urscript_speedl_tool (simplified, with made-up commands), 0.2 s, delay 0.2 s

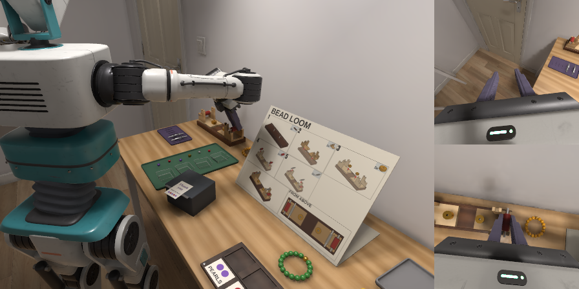R 78 501 1107, 35 91 23, 54 0 -84, 20. L -641 272 1204, 24 71 66, 94 0 -34, 46. Camera 586, -1 47 88, 100 2 0

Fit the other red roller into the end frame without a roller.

right: speedl(in_tool([-0.012, 0.001, 0.025, 0.00, 0.00, 0.00]), a=5)
right: rq_move(236)
left: speedl(in_tool([0.000, 0.000, 0.000, 0.00, 0.00, 0.00]), a=5)
left: rq_move(163)
